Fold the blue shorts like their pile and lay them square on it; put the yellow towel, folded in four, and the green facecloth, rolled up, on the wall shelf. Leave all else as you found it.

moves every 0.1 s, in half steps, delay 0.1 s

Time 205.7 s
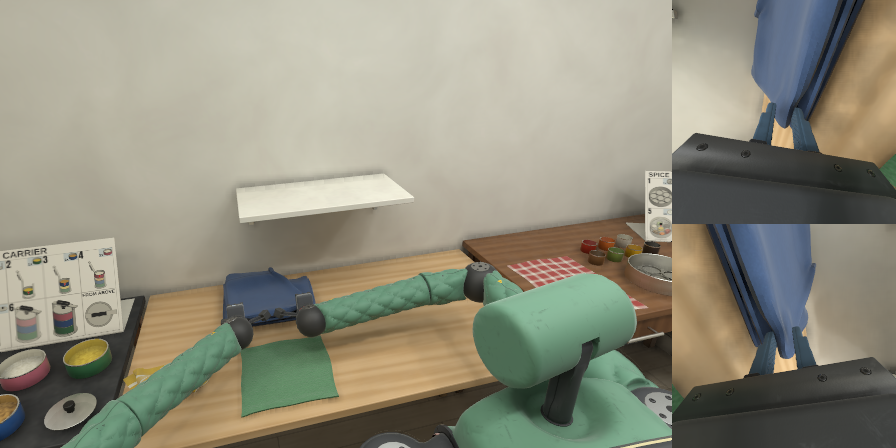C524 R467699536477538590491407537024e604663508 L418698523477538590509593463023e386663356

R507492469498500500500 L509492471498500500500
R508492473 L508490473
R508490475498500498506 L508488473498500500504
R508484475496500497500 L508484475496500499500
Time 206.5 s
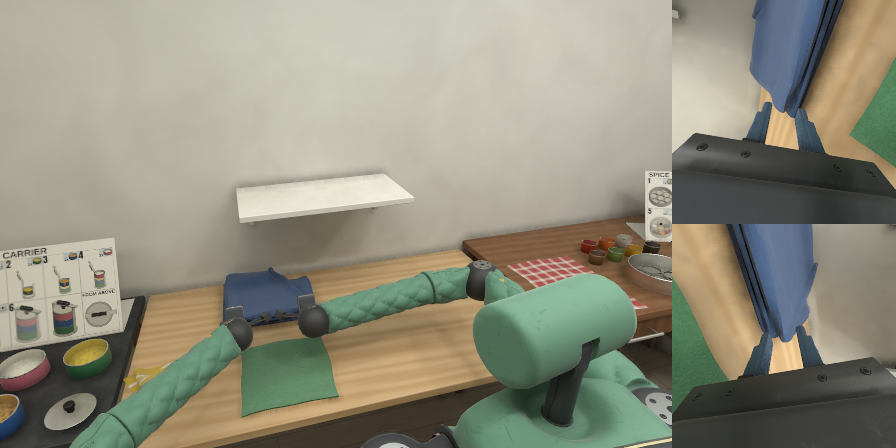C524 R470693525478546586488411545038e605660508 L421693512478546586512589456038e386662348

R506450477473500494504 L507448479473500494504e501488518
R507450481471500493500 L509448481473500494500e502486525
R507450483473500494504 L507450483471500493504e499484530
R506454485475500494500 L506454485475500494500e499486530
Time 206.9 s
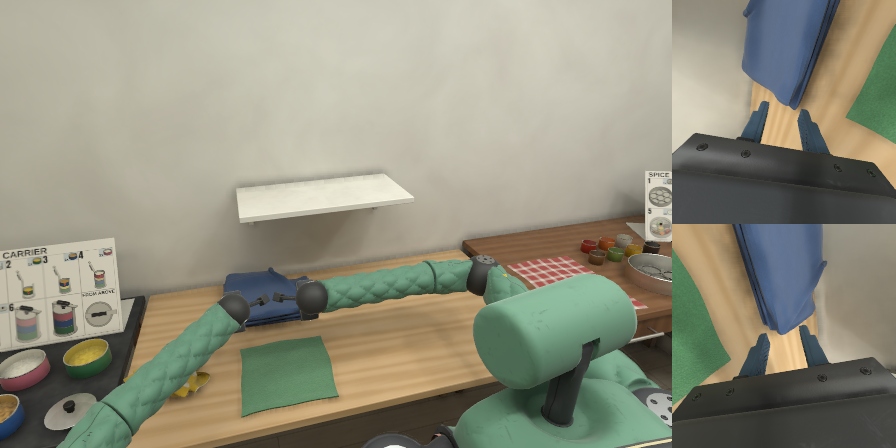C524 R471685521480561577485421559042e605657508 L422684509480560577515580442041e386661350

R504458486479500495504 L506458487479500495505e501484531
R504470488485500496500 L506470489484500497500
R503478492490500498500 L503476492488500498500
R503488496
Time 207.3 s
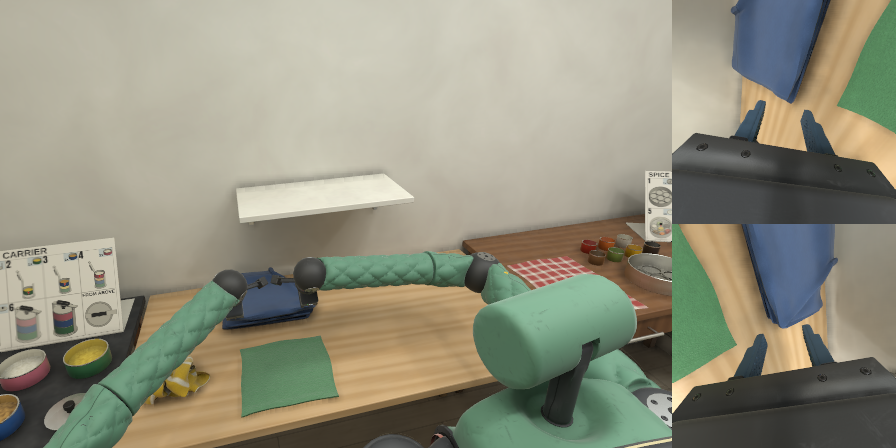C524 R471677519483573566481431570050e603655508 L423677506483572567518569430050e386658354

L502492498
R502496498 L502496498
hold
L502496498500500500503
L501496496500498500500
L499496494498496498504
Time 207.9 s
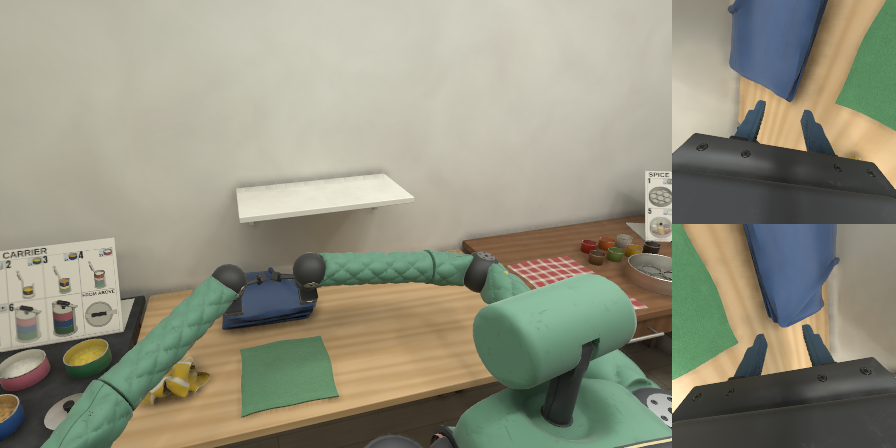C524 R472676518483574565481433572050e603654508 L423676506483574565519567428050e386657355

L496496489498494498500
L492496487497492495503
L489496482495488493500
L485494479493484493500
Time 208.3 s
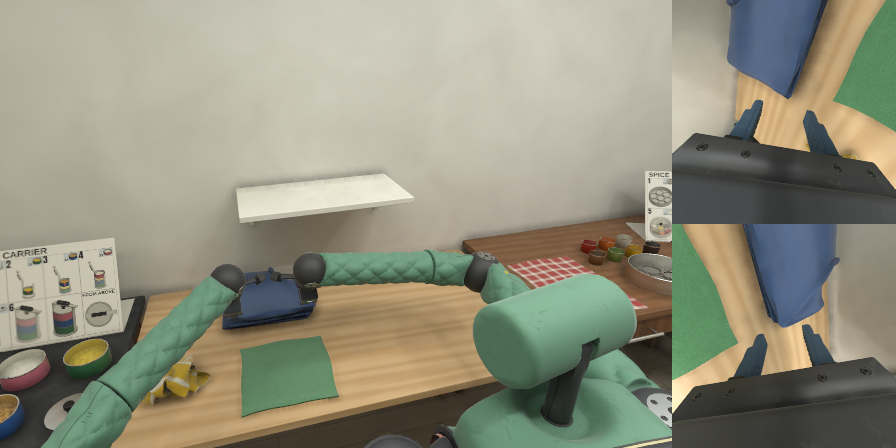C524 R472676518483574565481433572050e603655508 L421676504482576563523565428057e386657354

L482496475493482493500
L480496473491480491505
L478494470492478489500
L475494468490474488500
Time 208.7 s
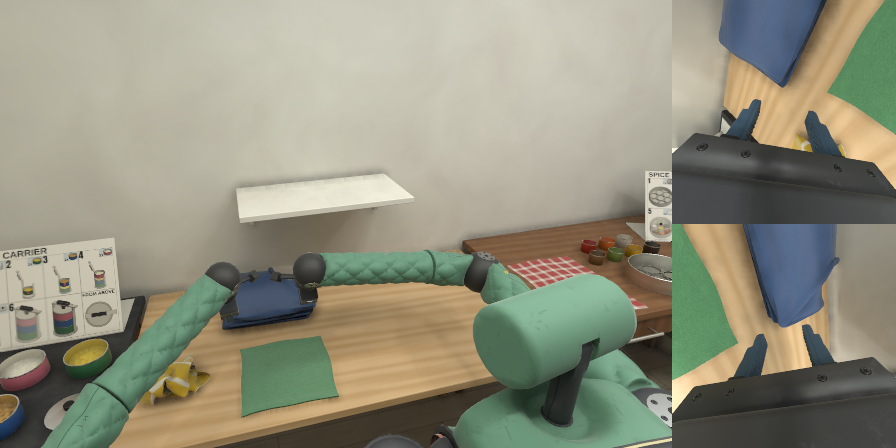C524 R472676518483574565481433572050e603655508 L417676499480581556538559429062e386658352

L471494465490472488500
L471496463488470486505
L472496461488470484500
L470496461486468484500
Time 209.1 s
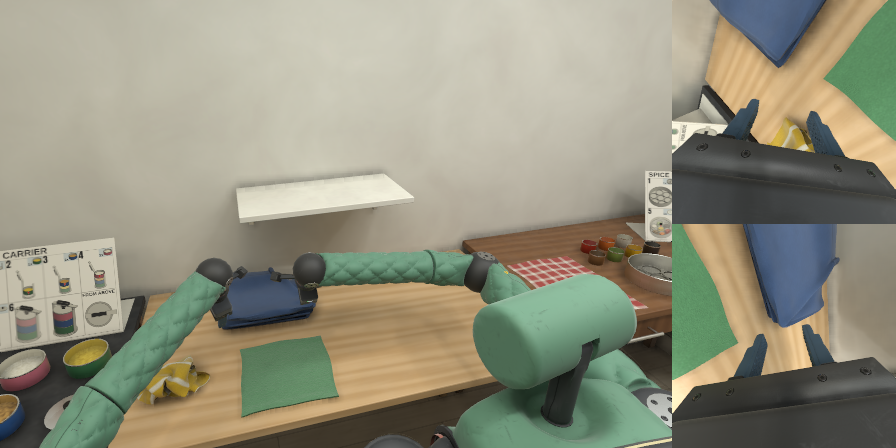C524 R472676518483574565481433572050e603655508 L411675491478586545557549434067e386658350

L470494461486468486500
L470494461486468486505
L468494458486466484500
L468496458486466484500
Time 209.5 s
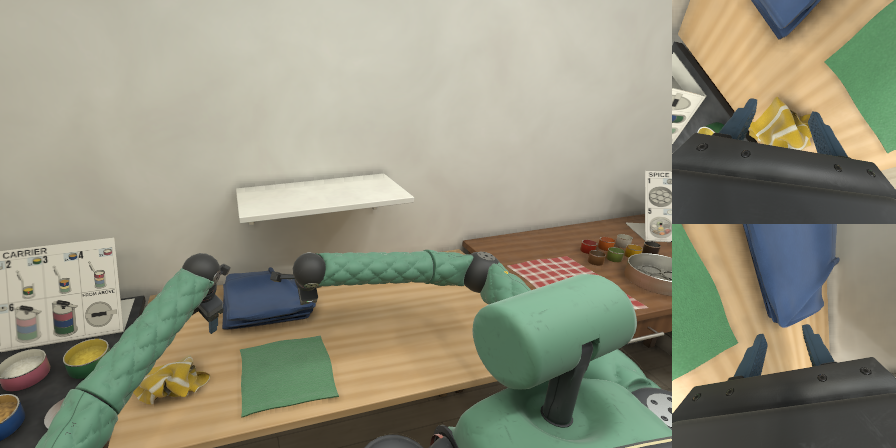C524 R472676518483574565481433572050e603655508 L405675485479592533574538444072e386658349

L470496459486466484500
L468494458486466484505
L470494461488468486500
L471496463488472486500
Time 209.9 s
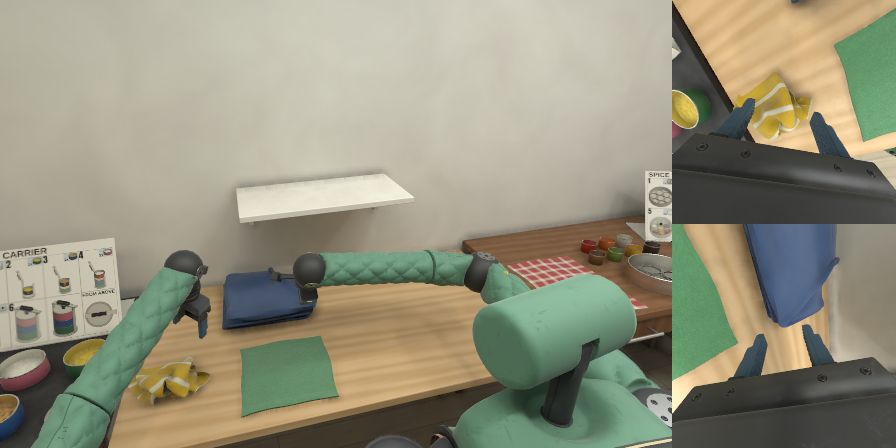C524 R472676518483574565481433572050e603655508 L397675475485597518591521464077e386659346

L473496465488472486500
L475494468490474488505
L477494468489476490500
L478494470491478491500
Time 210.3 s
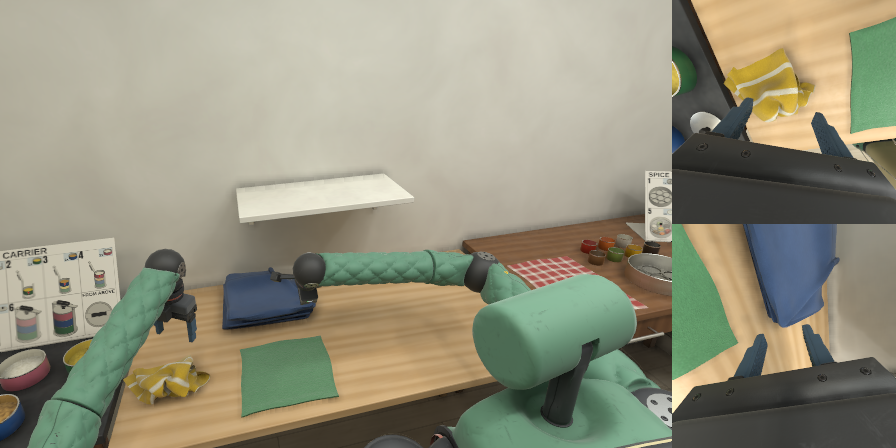C524 R472676518483574565481433572050e603655508 L391675468492599508598510481082e387659344

L482494473491480491500
L483496477493484491505
L487496482495488493500
L488496484497488495500
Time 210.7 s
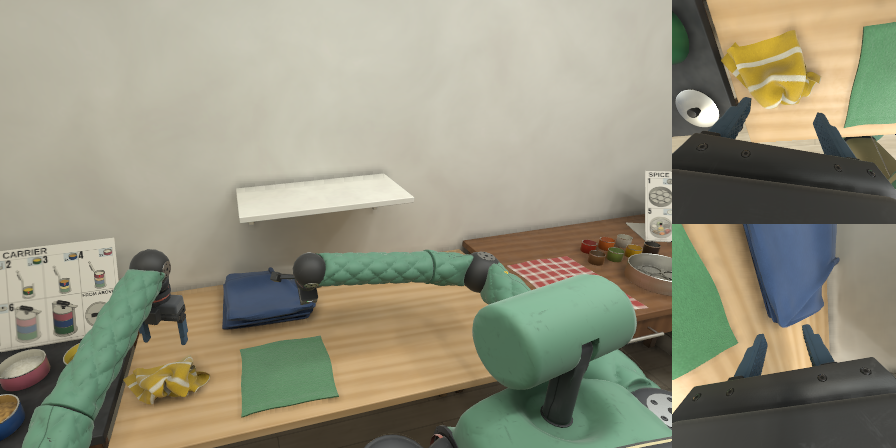C524 R472676518483574565481433572050e603655508 L387675463498600502600502494087e387660342

L496496489496492497500
L497496491
L501496496498498500500
L502496498500498500503
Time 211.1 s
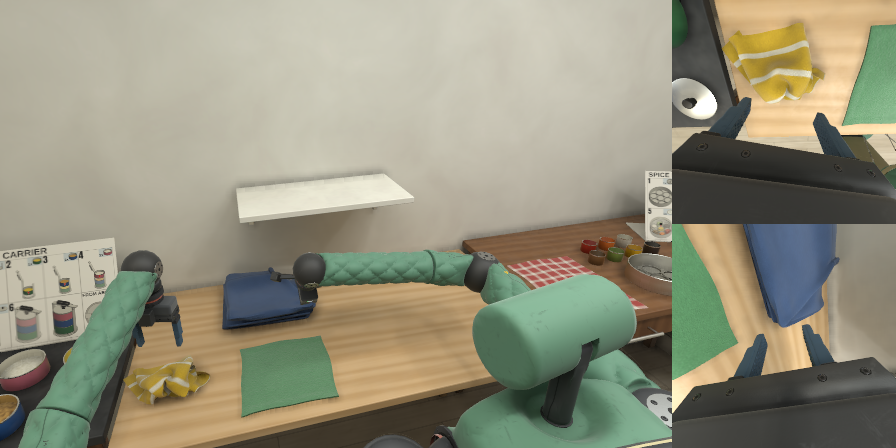C524 R472676518483574565481433572050e603655508 L385674461500600500600500499087e387660342

L502496498
hold
hold
hold
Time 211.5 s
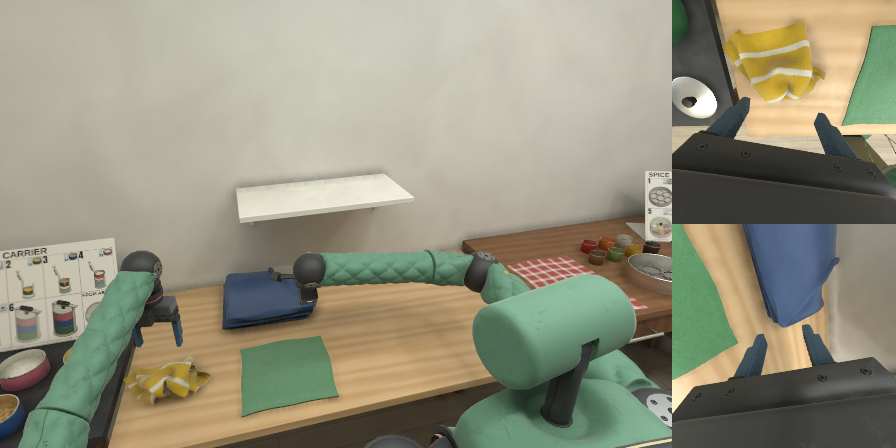C524 R472676518483574565481433572050e603655508 L385674461500600500600500499090e387660342

hold
L500496500500496500500
L496496499500490500497
L488496500500482500500
L482496499500476500500
L480498501500470500500
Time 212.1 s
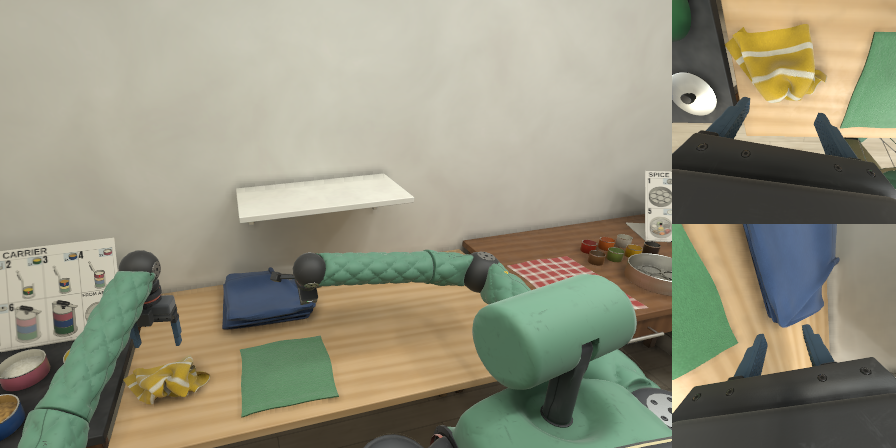C524 R472676518483574565481433572050e603655508 L384674461500600500600500506088e387660342

L477500502500466500496
L475500502500464500500
L473502502500462502500
L473502502500462502500
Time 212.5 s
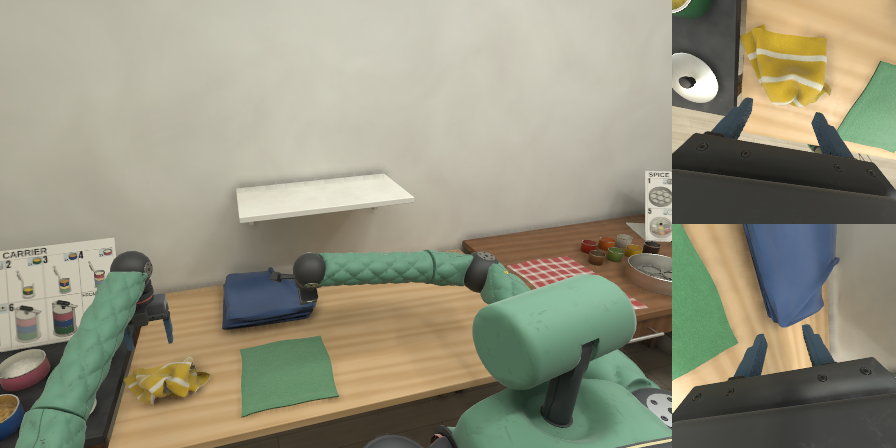C524 R472676518483574565481433572050e603655508 L378675462500600500594500533083e387660343

L475504502500462500496
L475506502502462500500
L475506502502462502500
L477506502500462502500
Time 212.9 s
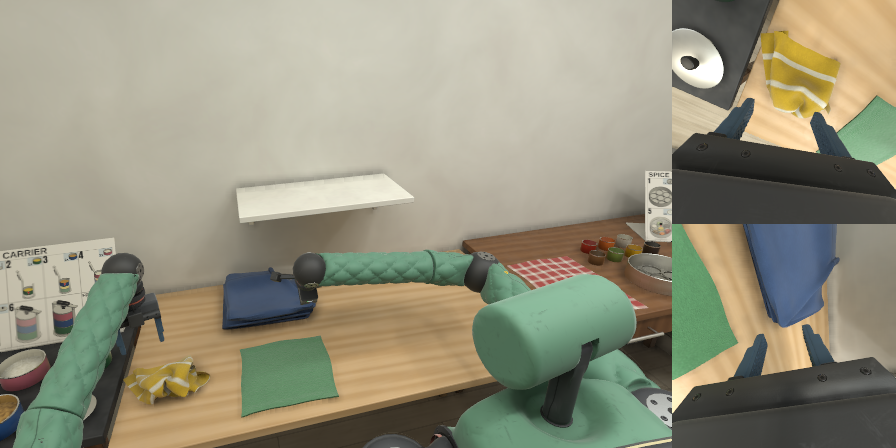C524 R472676518483574565481433572050e603655508 L372677463500600500582500557079e387660343

L479508505500462500495
L479510505500462500500
L479512503500464500500
L479512503500462500500
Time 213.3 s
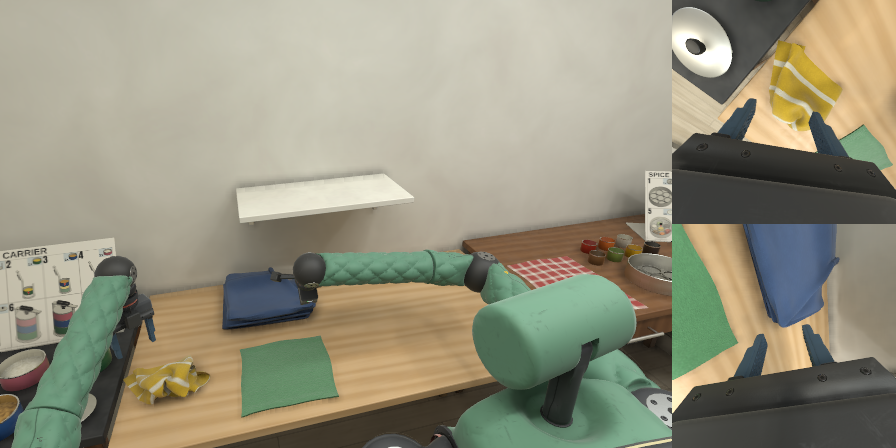C524 R472676518483574565481433572050e603655508 L367679464500600500566500575074e387660344

L479512503500462500496
L479514505500462502500
L481516505502462502497
L481516505502462500500
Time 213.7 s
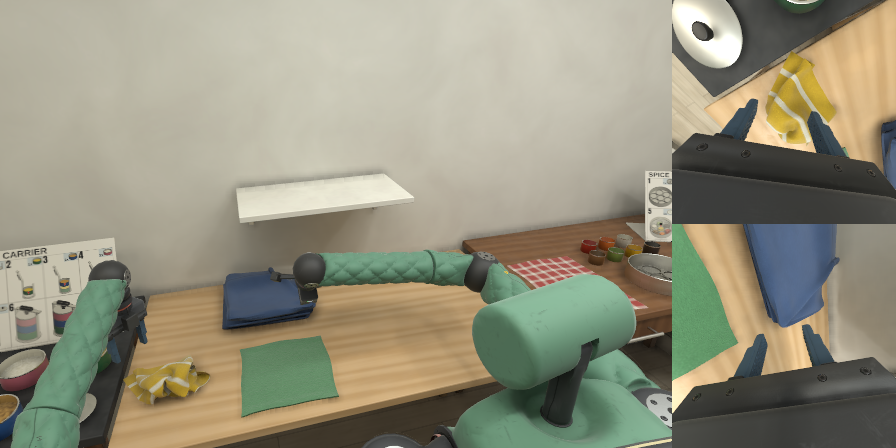C524 R472676518483574565481433572050e603655508 L363683465500600499543501590070e386660345

L483516505500464500500
L483518505500464500500
L483520505500462500496
L485524506500462500500
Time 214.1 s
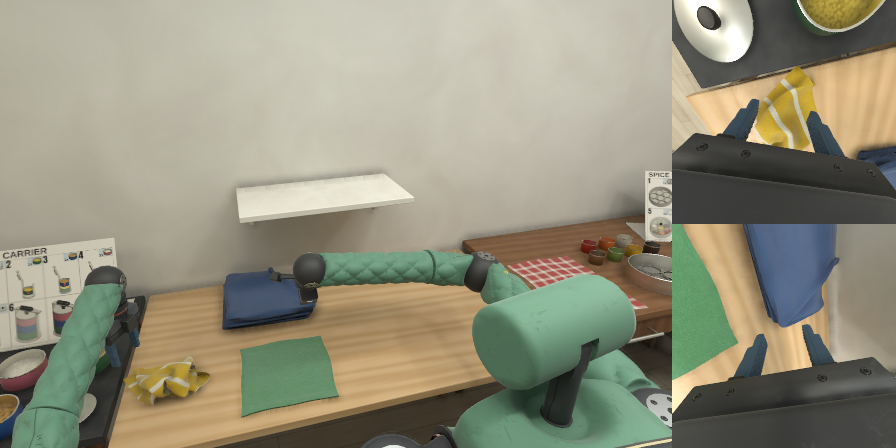C524 R472676518483574565481433572050e603655508 L358687466500600500517500599067e386660346

L487528506500462502500
L487532506500462502500
Re490506496 L489534506502464500497e500496514
L491532505502468500500
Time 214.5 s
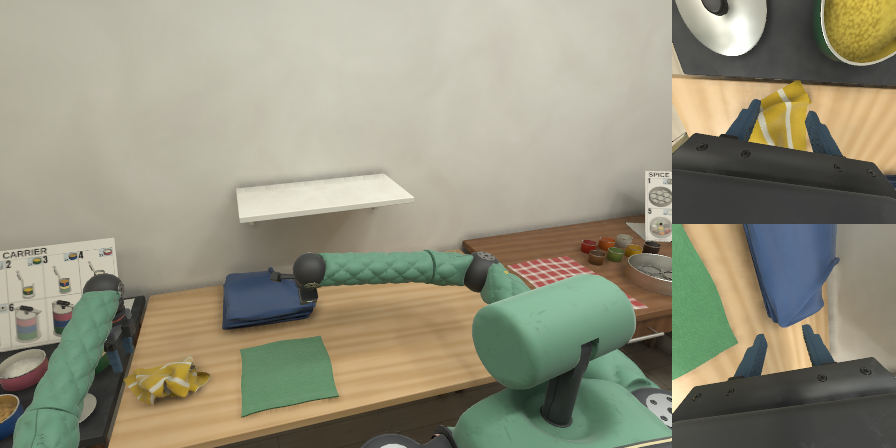C524 R472676518483574565481433572050e603655508 L355694468500600499489501599063e386661347

L493528503500472500500
L498522502500480500500
L500512502500486500500
L500502500
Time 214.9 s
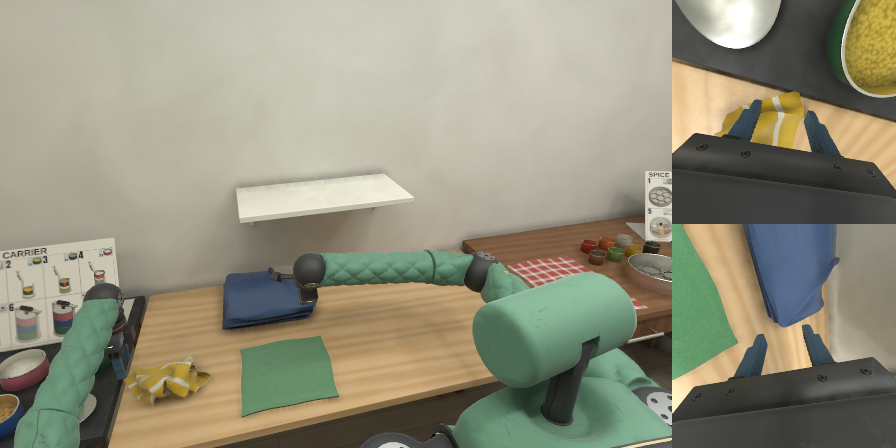C524 R472676518483574565481433572050e603655508 L353701469500600500470501595060e386660347

hold
hold
hold
L502500498
L502506498500500500497
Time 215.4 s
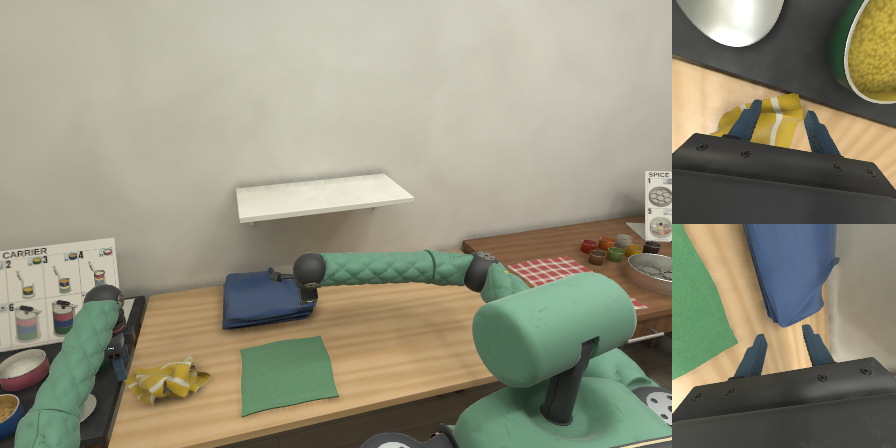C524 R472676518483574565481433572050e603654508 L353702469500600500467501594060e386661347

L503514496
L501520496
L501526496
L501526496
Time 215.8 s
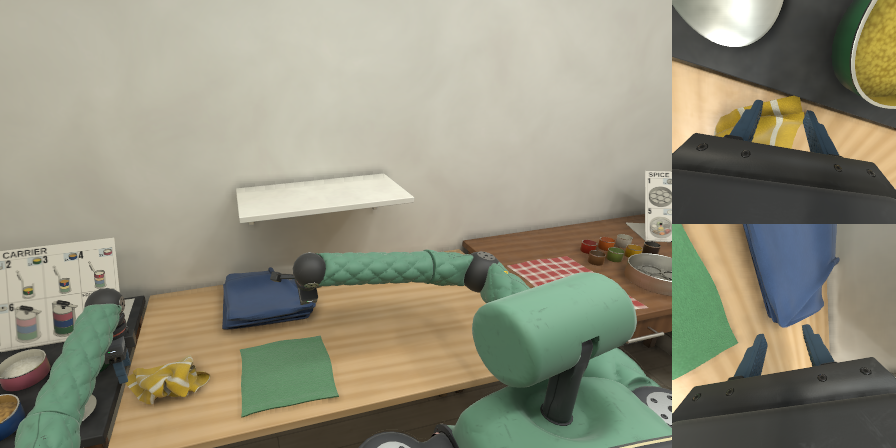C524 R472676518483574565481433572050e603654508 L353705469500600499467501594057e386661347

L503524496
L503522496502500502497
L503516496
L500510498500500500500
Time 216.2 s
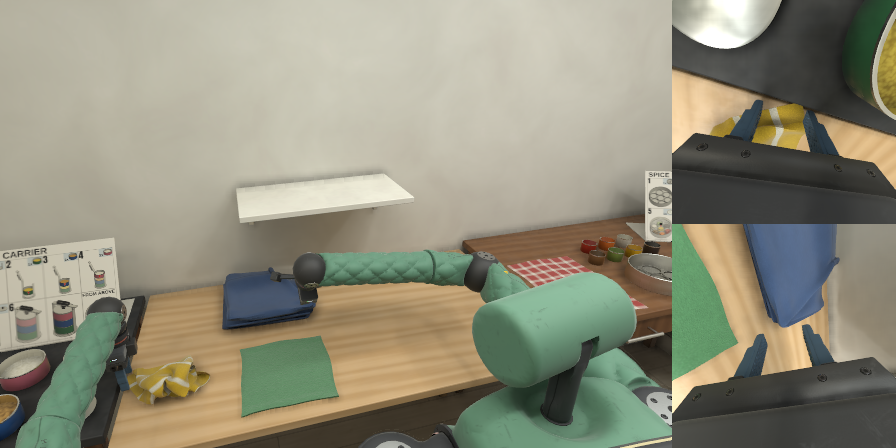C524 R472676518483574565481433572050e603654508 L352712468500600500467500594054e386662346

L500504502500500500491
L499500504500500500482
L501496504
L499498506500500500490
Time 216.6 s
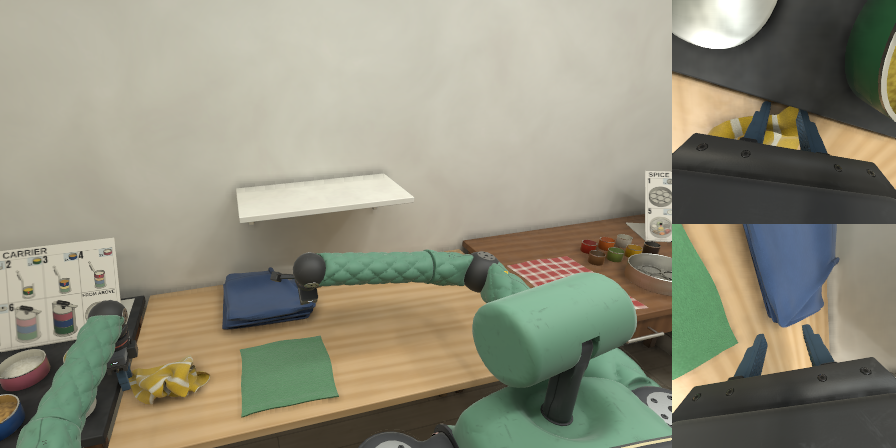C524 R472676518483574565481433572050e603655508 L352713469500600500467500594036e386662347

L499498508
L499498506500500500492
L501498506
L501498504500500500491
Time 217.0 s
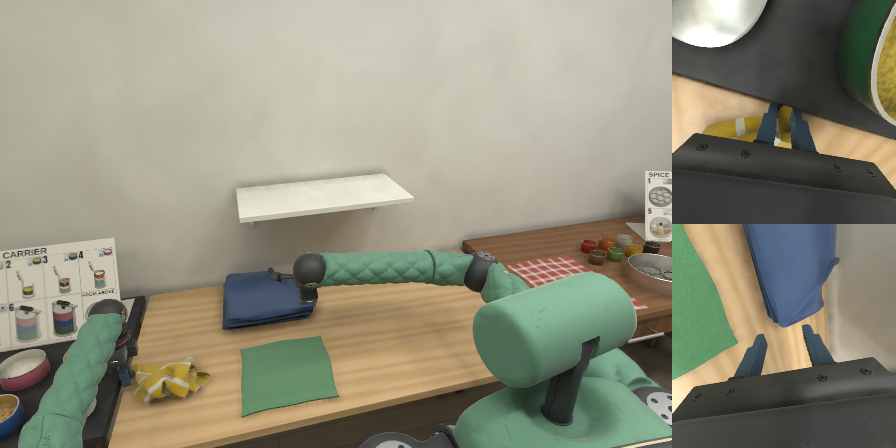C524 R472676518483574565481433572050e603655508 L351713470500600500467500594018e386662348

L499498506
L499498506500500500495
L499498506
L499498504
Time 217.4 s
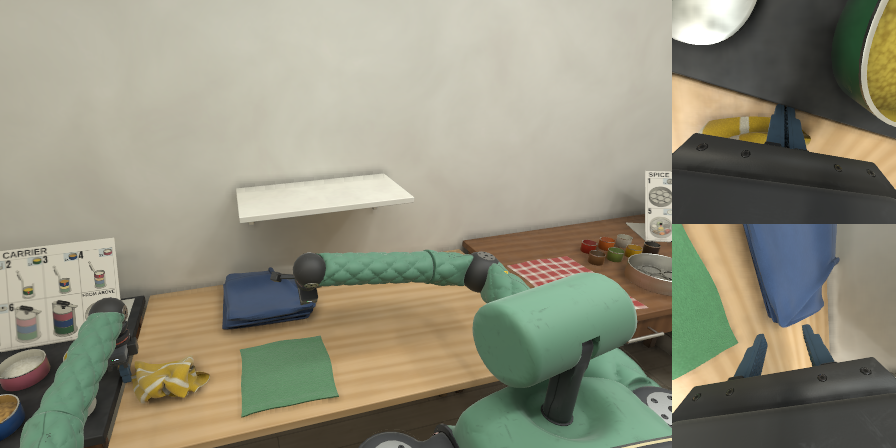C524 R472676518483574565481433572050e603655508 L351713472500600500467500594002e386662350

hold
L502498500
hold
hold
R507494497498500500500 L504488499
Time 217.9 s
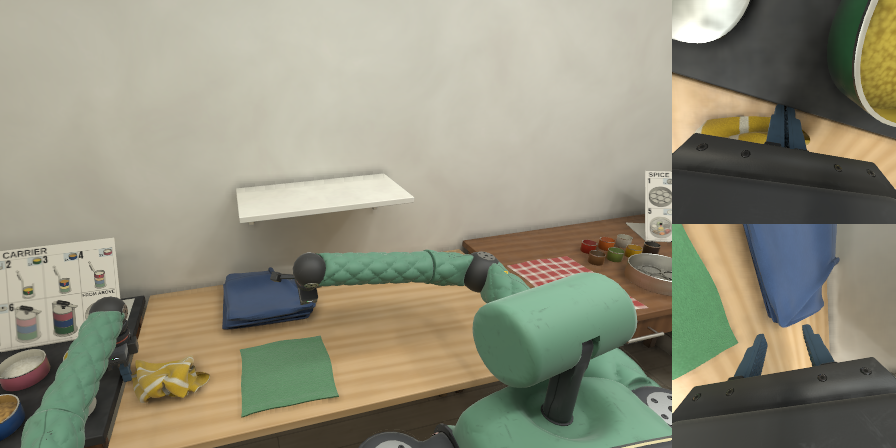C524 R472676518483574565481433572050e603655508 L351713473500600500467500594002e386662351

R509492493496500501500 L507478497
R516488490495502505500 L511458498500500498500
R520486489493502507500 L515442496501500496500
R524484488491500509500 L517428497503500494500
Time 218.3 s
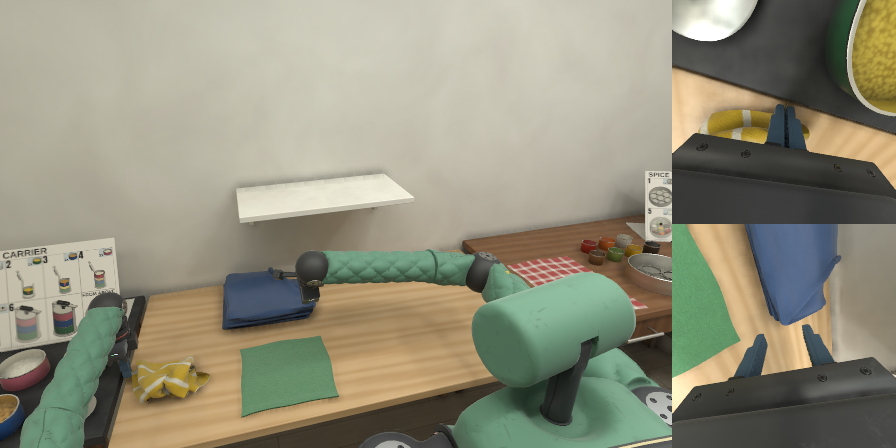C524 R473675517482576563483435574050e605655508 L352708473501600500467500594002e386661350

R527484486488498510500 L519424497503500492500
R528484486488498510500 L521420495501500492500
R528480486488498510500 L523418498501500492500
R528480486486498510500 L523416496502500490500
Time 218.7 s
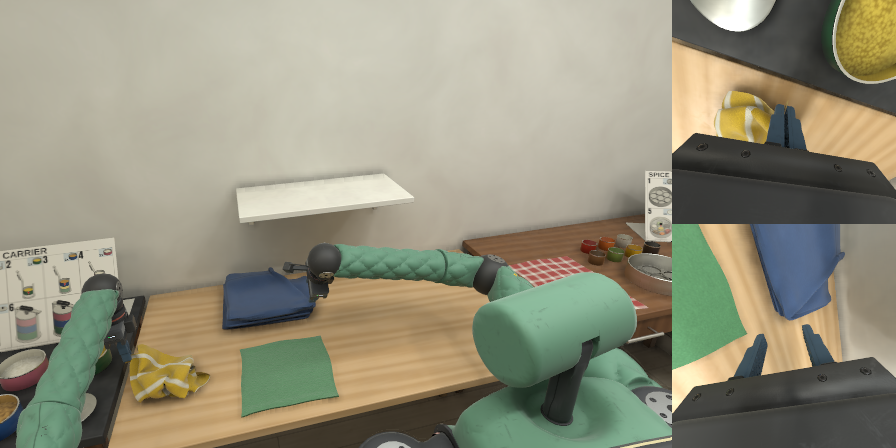C524 R479672515476579556487440579050e611658510 L356693472506600502467501594002e386660350

R530480487486498510500 L523416496502500488500
R530482487486498510500 L525416496502502488500
R530482489486496512500 L527418496504502488500
R530482487486496512500 L527418494504500486500e503484521
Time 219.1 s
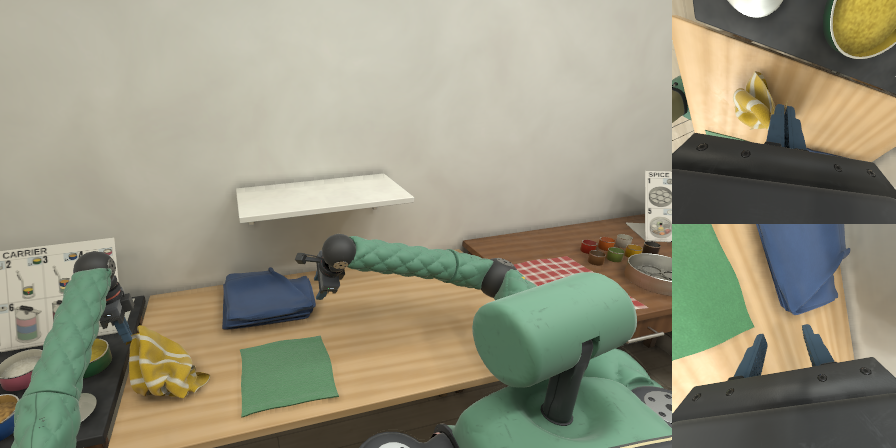C524 R484668513469582548489447584050e618662511 L360676472514599503467501595002e386658353

R532482489486496512500 L527418494504500485500
R530480489484496512500 L529416495504502485500
R530480489484496512500 L531418497504504485500
R530482489484496512500 L531416497505504483500
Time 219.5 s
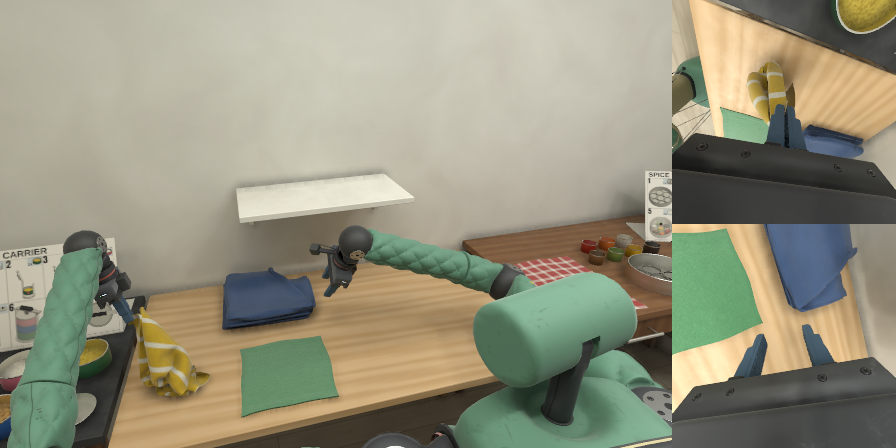C524 R491665510460584536491457590050e627669512 L366658471526596507469502595002e386655356

R530482489484494512500 L529420496505502483500
R526484492486496510500 L525432496504500486500e503476521
R521488493491496509500 L523444498502502490500e503470517
R517488493491498507500 L519448497502502490500e504466513
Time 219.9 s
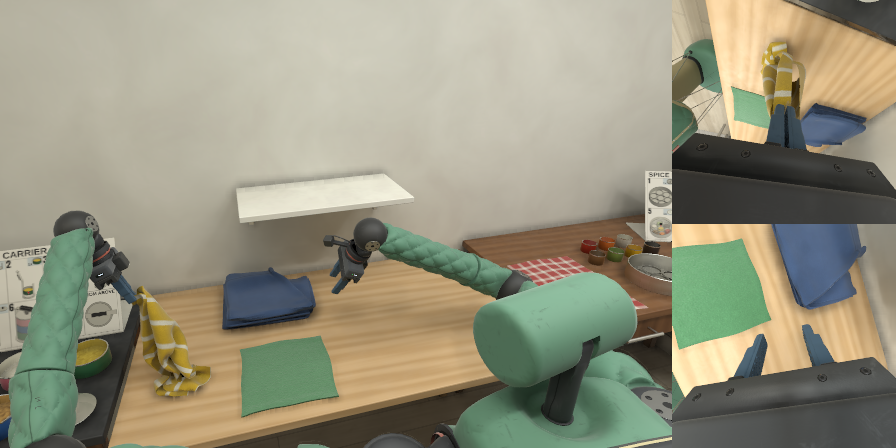C524 R496662509453584527491465593050e632674513 L371645471535593509470502595002e386651358

R519488493491498507500 L519448497504502488500e504466511
R521486493491496509500 L519446497504502488500e504466513
R521486493488496510500 L523438498504502488500e506462513
R523484494488496510500 L526432500504502486500e508456513
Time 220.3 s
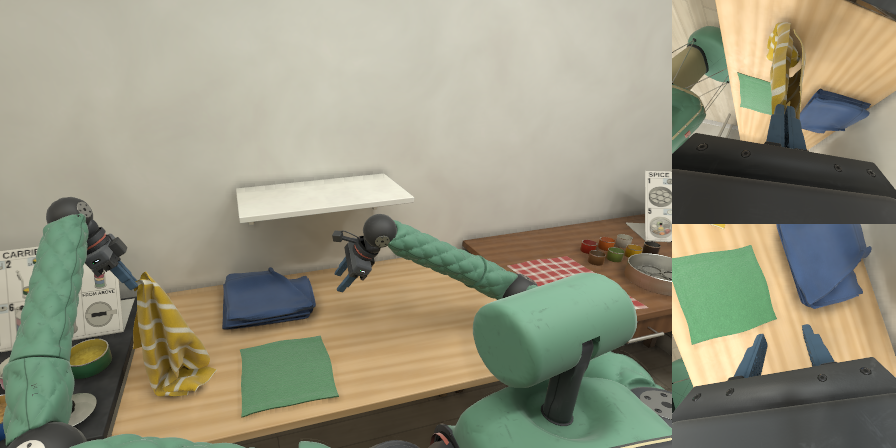C524 R499660508449583521491471595050e635677512 L374635471542590511471502596002e387646359

R528486490486496512500 L528422500504502485500e510452514
R530480491486494512500 L530416501505502483500e509450520
R530480491486494514500 L534414503505502483500e511450522
R528482492486494514500 L532418501505502483500e510454524
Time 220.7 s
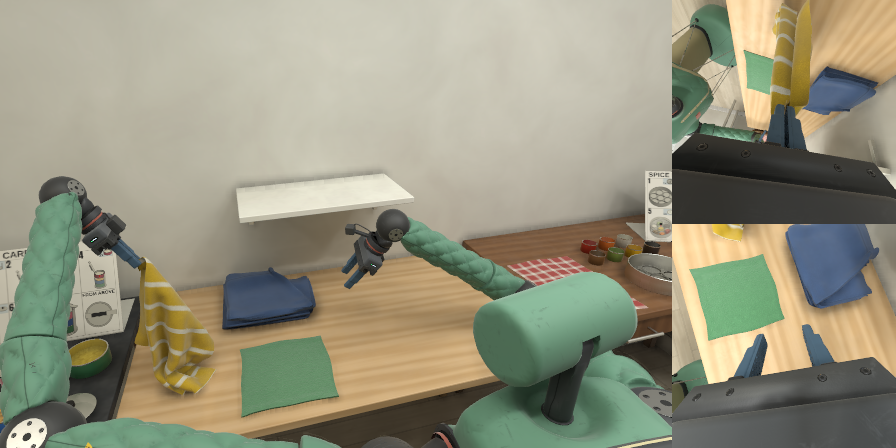C524 R505657506440580509489481597050e642683512 L380618471553584513473502596002e389634361

R526482492486494514500 L532418503505502483500e512456524
R528482492486492514500 L532416503507502483500e512458524
R528482492487492516500 L532416503507500483500e512462526
R528482492487492516500 L532416503505500483500e512466528
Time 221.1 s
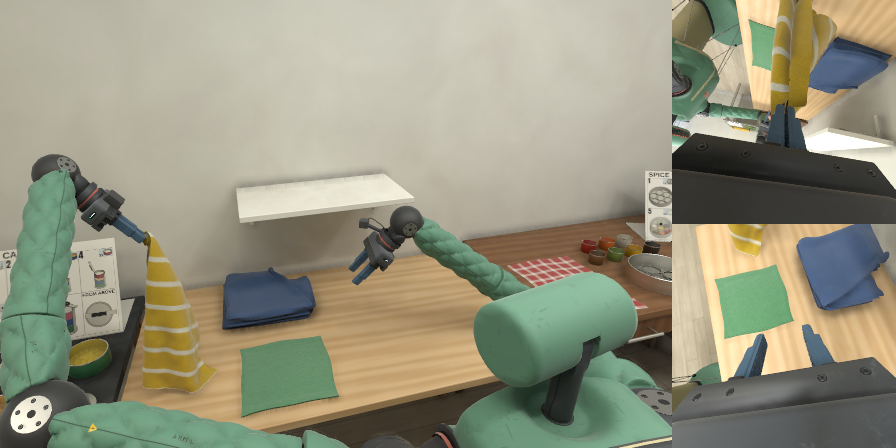C524 R511654505432573498486489598050e646691510 L386601472563576516474501597002e391626363

R526482492487490516500 L534416503505502481500e514466528
R527482494487490516500 L534418503505502481500
R504496499500500500500 L500508498499500504500
hold
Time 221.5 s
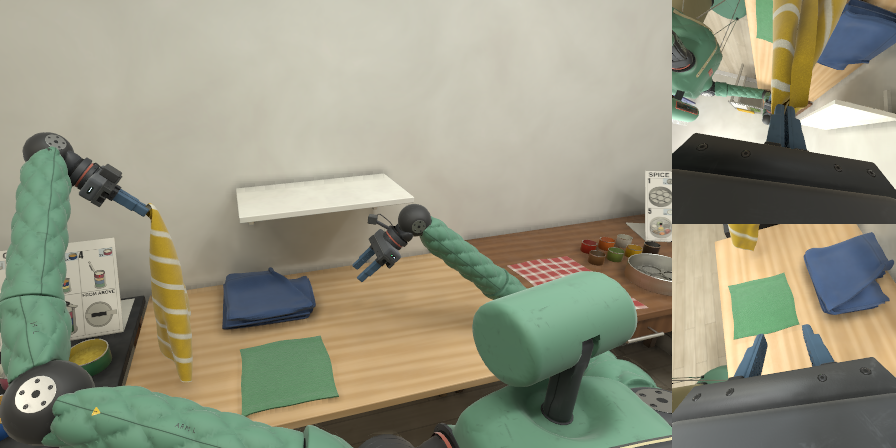C524 R512651504429570495484491598050e648693510 L391588473571568518475501597002e392621366

hold
hold
hold
R502498498
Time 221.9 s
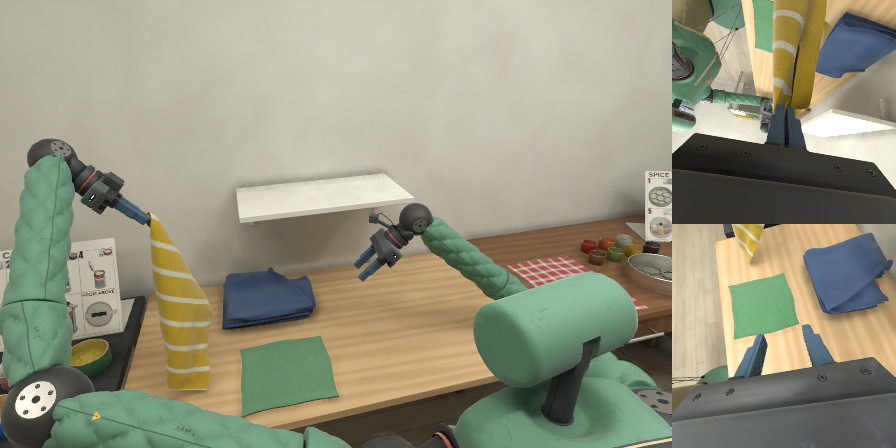C524 R513651504429570495484491598050e648693510 L389594473567572517475501597002e392623366

Re506484503
Re515474504
Re517470505
hold
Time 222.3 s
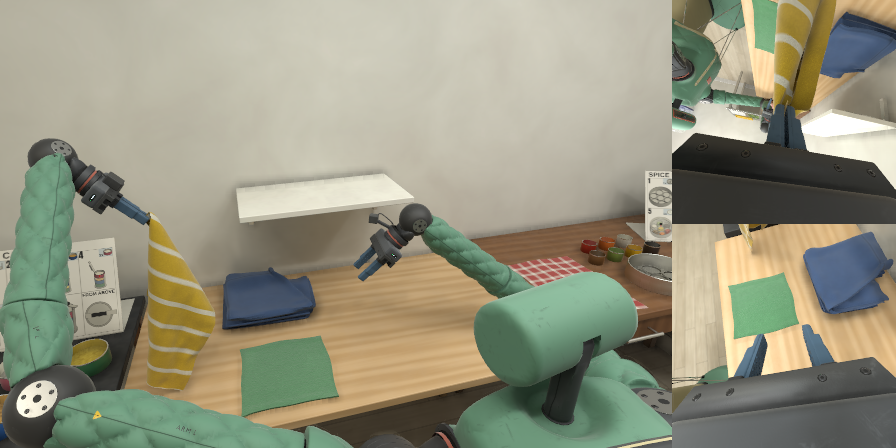C524 R513651504429570494484492598050e652688510 L389594473567572517475501597002e392623366

hold
hold
hold
hold
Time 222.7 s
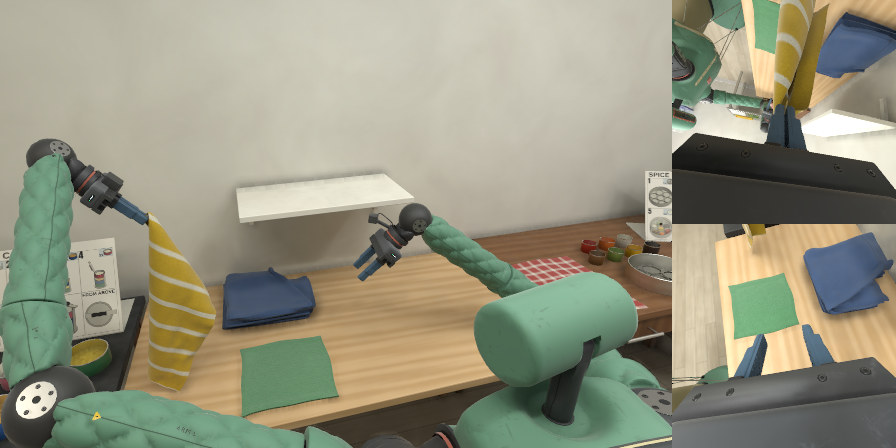C524 R513651504429570494484491598050e652687511 L389594473567572517475501597002e392624365

hold
R502492498 L505492497e503486507
R502480498e494488501 L503480496e503474509
R503464496e494472501 L505464497e502462511
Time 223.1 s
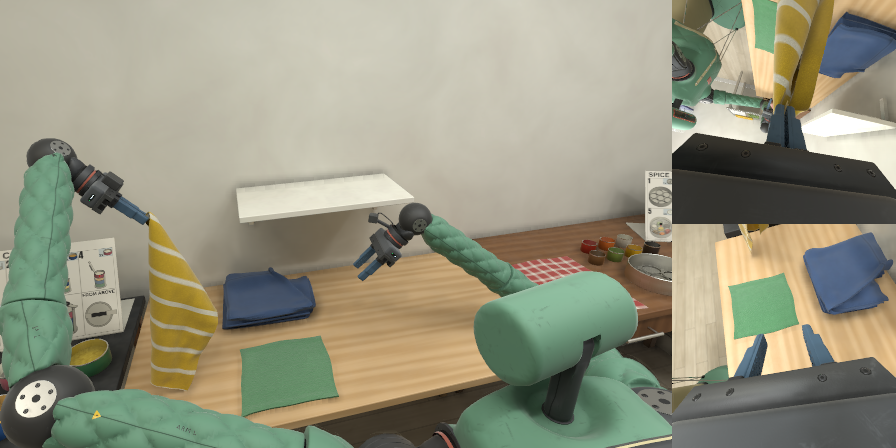C524 R513650504429570494484492598050e652687511 L389594473567572517475501597002e392623365

R503452496e492462501 L504452499e504454515
R502444498e490454500 L504442499e503448517
R502446498e492456501 L502444498e503448517
R502448498e492456501 L503448496e502450514
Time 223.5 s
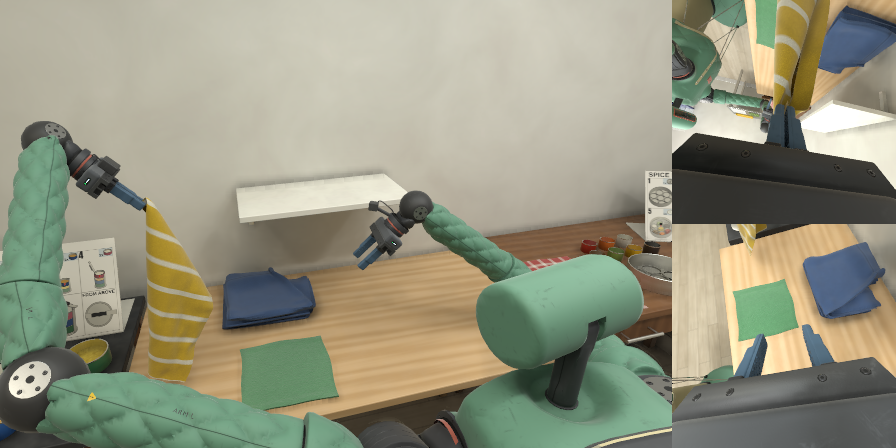C524 R513640504429570494484492598050e652679511 L389584473567572517475501597002e392614365

R502454498e494462499 L503454496e502454512
R502452498e492460501 L502452498e502452512
R502452498e494460499 L504452499e502450512
R505452497e494460499 L505452497e502452512
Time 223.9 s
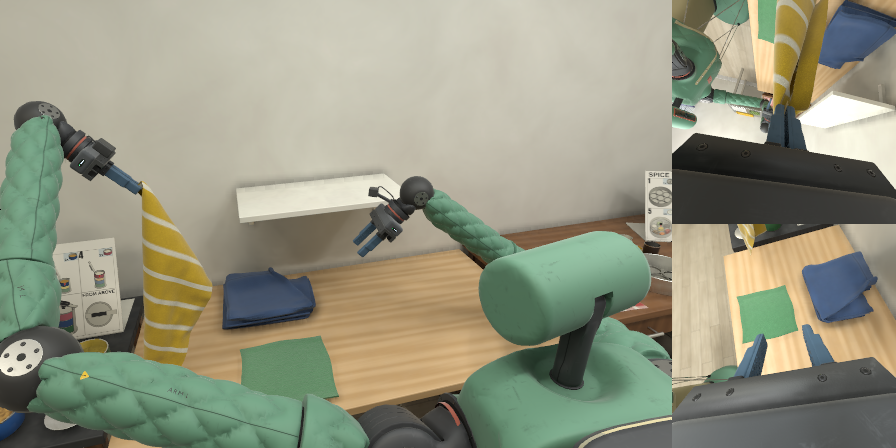C524 R512630504429570494484492598050e652667511 L389573473567572517475501597002e392602365

R505456497e494462499 L505454497e502454512
R502458498e494464499 L503456496e502454512
R502466498e494468499 L503464496e500460510
R502478498e494480499 L502476498e501472508
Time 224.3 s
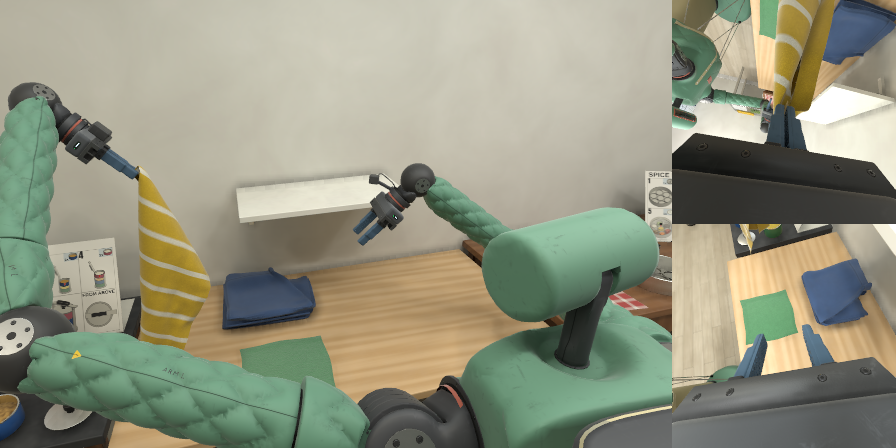C524 R513622504429570494484491598050e652660511 L389566473567572517475501597002e392596365

hold
hold
L504496499
R502494498
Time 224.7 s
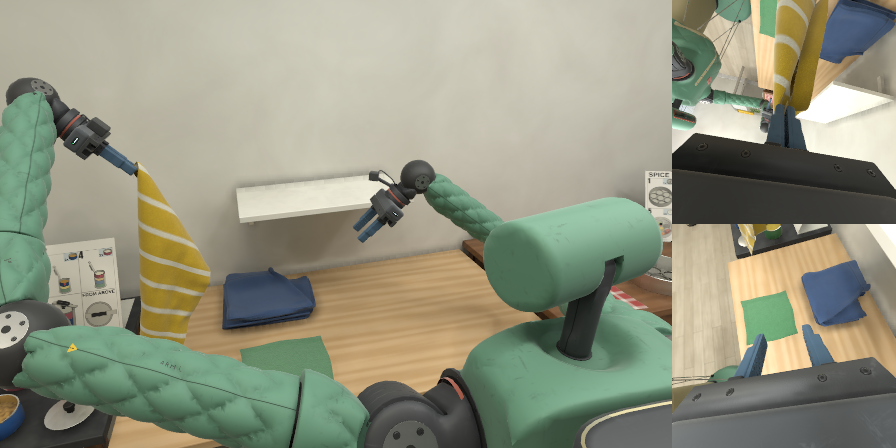C524 R513621504429570494484492598050e652658511 L389564473567572517475501597002e392593365

hold
hold
hold
hold
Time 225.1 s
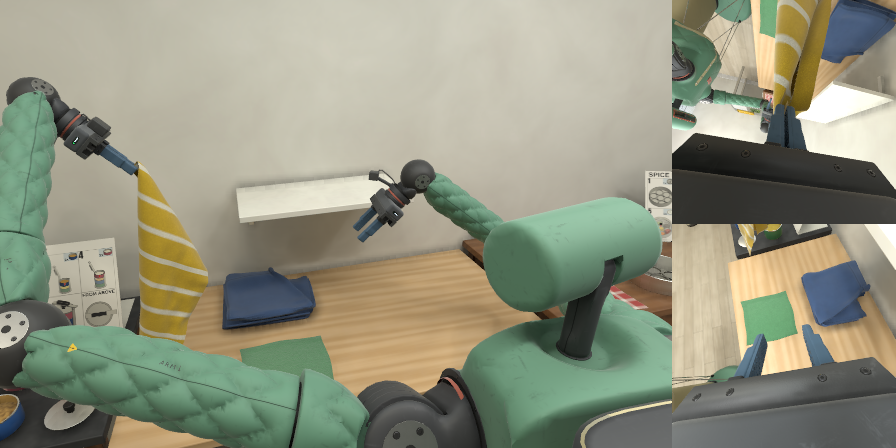C524 R513621504429570494484491598050e652657511 L389564473567572517475501597002e392593365

hold
hold
hold
hold
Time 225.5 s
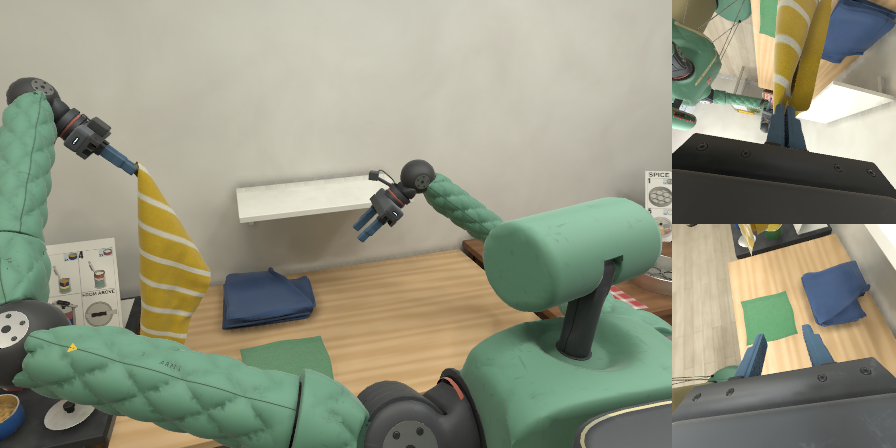C524 R513621504429570494484492598050e652657511 L389564473567572517475501597002e392593365

hold
hold
hold
hold
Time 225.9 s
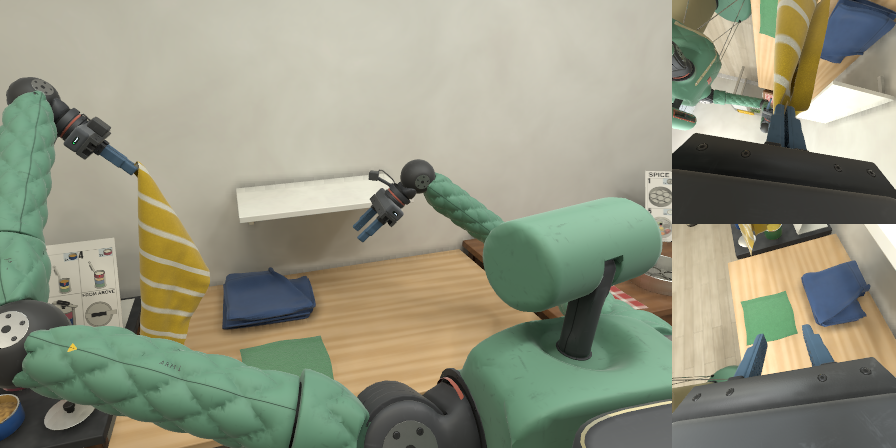C524 R513621504429570494484491598050e652657511 L389564473567572517475501597002e392593365

hold
hold
hold
hold
